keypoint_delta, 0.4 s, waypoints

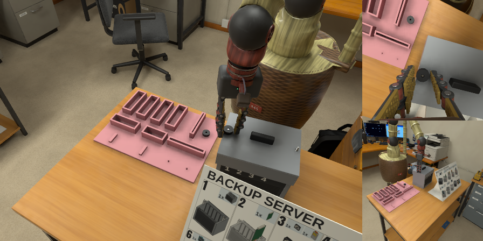R 136 527 483, 0 100 0, 100 0 -2, 32. Camera 737, 1 72 69, 100 -2 0

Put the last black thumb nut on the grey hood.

R496436519498501492506500511
